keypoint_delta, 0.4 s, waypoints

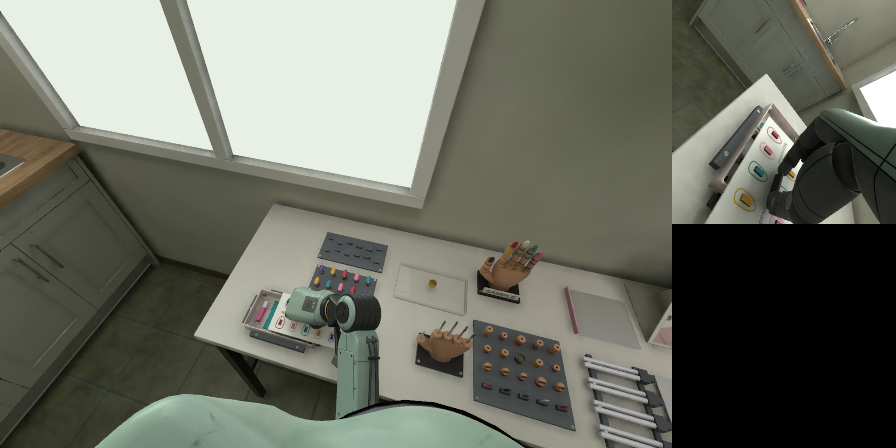R -71 771 350, 4 95 31, -95 -6 30, 12, tips 19 35 149, 21 79 150, 8 54 76, -13 52 68. Base. Head 41 49. Camera 847, 0 75 66, 100 0 0

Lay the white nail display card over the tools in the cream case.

R436506519484497512507497505t501513497i502487497m500500501r500500500 B500500500 E499500
